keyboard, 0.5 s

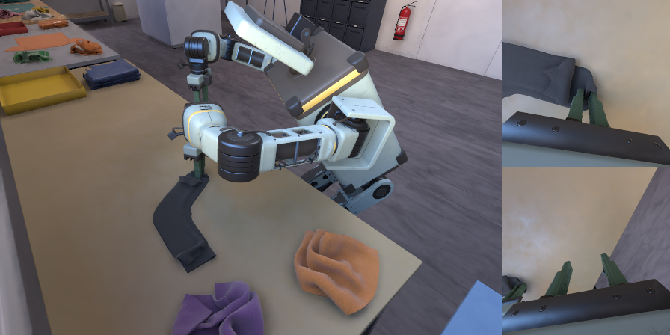R -194 492 1054, -1 100 0, 29 1 96, 54. L -173 611 755, -5 99 -15, 33 16 93, 12. Base. Camera 626, 0 61 79, 100 0 0

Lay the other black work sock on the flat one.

L> a1 s3 k4 j1 x6
